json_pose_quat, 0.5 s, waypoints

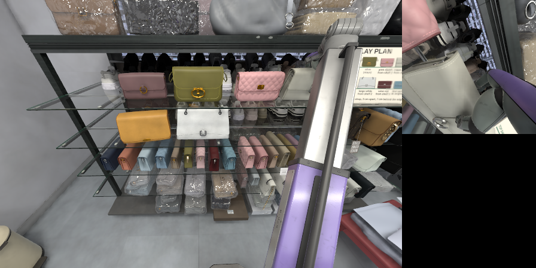R 711 -380 1234, 21 -49 -85, 97 -1 25, 47, tips 16 18 122, 20 80 124, 4 79 123, -13 78 119, -28 81 106. Base. Head -2 33. Camera 45 167 1347, 84 -3 -55, -3 -100 0
{"arm": {"position": [0.711, -0.380, 1.234], "rotation": [0.260, 0.705, 0.654, -0.092], "gripper": 0.047, "thumb": [0.016, 0.018, 0.122], "index": [0.020, 0.080, 0.124], "middle": [0.004, 0.079, 0.123], "ring": [-0.013, 0.078, 0.119], "little": [-0.028, 0.081, 0.106]}, "base": [0.000, 0.000, 0.000], "head": [-0.031, 0.580]}

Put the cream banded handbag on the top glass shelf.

{"arm": {"position": [0.715, -0.380, 1.227], "rotation": [0.266, 0.706, 0.651, -0.089], "gripper": 0.034, "thumb": [0.015, 0.022, 0.121], "index": [0.021, 0.078, 0.124], "middle": [0.004, 0.078, 0.122], "ring": [-0.012, 0.078, 0.119], "little": [-0.028, 0.081, 0.107]}, "base": [0.001, 0.000, 0.000], "head": [-0.032, 0.580]}
